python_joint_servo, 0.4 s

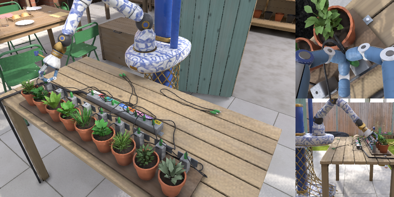R joints 44 48 25 98 29 -5 98, 672 -235 119, 68 -11 -72, -71 -36 -61, 1, tips 0 -6 134, 12 4 133, -7 3 134. Torso joints 562. Base. Camera 1149 856 736, -64 -49 -58, -60 80 -1
arm.servo_j([0.761, 0.831, 0.442, 1.714, 0.512, -0.089, 1.717])
arm.gripper.move(0.001)
arm.move_thumb(0.000, -0.006, 0.134)
arm.move_index(0.012, 0.004, 0.133)
arm.move_middle(-0.007, 0.003, 0.134)
torso.move(0.562)
base.move(0.000, 0.000, 0.000)

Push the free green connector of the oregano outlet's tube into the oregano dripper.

arm.servo_j([0.388, 0.811, -0.061, 1.498, 0.538, 0.399, 1.869])
arm.gripper.move(0.000)
arm.move_thumb(0.000, -0.001, 0.131)
arm.move_index(0.006, 0.003, 0.130)
arm.move_middle(0.000, 0.000, 0.130)
